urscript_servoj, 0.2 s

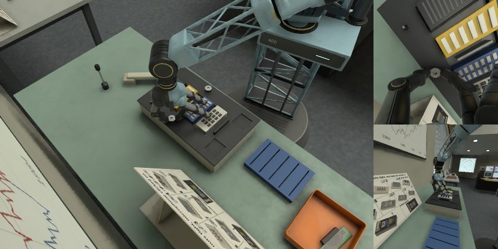R joints -19 50 -59 104 51 58 168, 669 -245 102, -1 0 -100, -65 76 0, 22, tips 0 -25 177, 30 126 156, 0 20 180, -30 126 156. Torso joints 482. Base. Camera 1115 102 899, -46 -30 -84, -50 87 -3
servoj([-0.3296, 0.8780, -1.0272, 1.8098, 0.8903, 1.0036, 2.9261])
rq_move(219)
set_thumb([0.000, -0.025, 0.177])
set_index([0.030, 0.126, 0.156])
set_middle([0.000, 0.020, 0.180])
set_ring([-0.030, 0.126, 0.156])
set_torso([0.482])
set_base([0.000, 0.000, 0.0000])

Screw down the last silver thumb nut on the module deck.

servoj([-0.3308, 0.8774, -1.0284, 1.8094, 0.8895, 1.0046, 2.9295])
rq_move(222)
set_thumb([0.000, -0.024, 0.177])
set_index([0.030, 0.126, 0.155])
set_middle([0.000, 0.020, 0.181])
set_base([0.000, 0.000, 0.0001])
